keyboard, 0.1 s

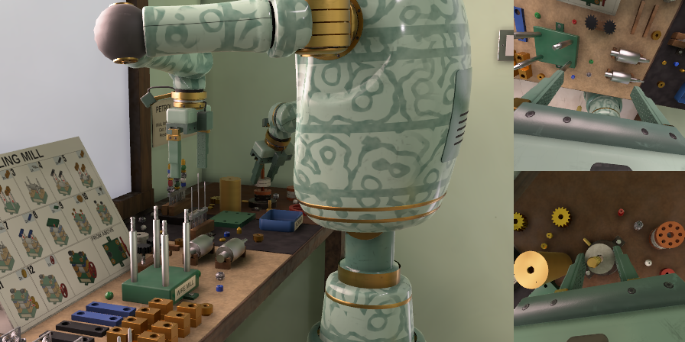R 18 409 2041, -29 87 40, 81 0 59, 45. L -134 270 1459, -1 100 -1, 35 1 93, 110. Base. Camera 491, 0 19 98, 100 -1 0

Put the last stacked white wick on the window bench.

R> r20 x5
